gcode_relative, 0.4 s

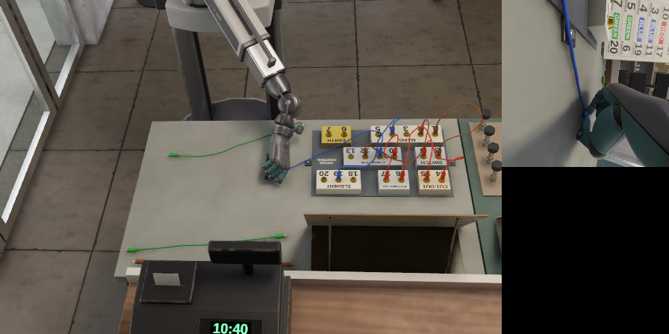R 617 246 -3, 33 -65 -69, 89 46 0, 0, tips 17 40 102, 19 62 103, 7 33 78, -8 29 71, -16 30 62. Base. Camera 1809 494 1484, -63 -15 -76, -13 99 -9

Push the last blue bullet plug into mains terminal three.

G91 G1 X-1.4 Y1.7 Z11.1 A0.0 B0.0 C0.0 S0.6
M100 (thumb) 0.3 1.4 0.2
M100 (index) 0.3 0.0 1.2
M100 (middle) 0.1 -0.9 -5.0
M100 (ring) 0.2 -0.8 -4.4
M100 (little) -0.5 0.4 -2.8
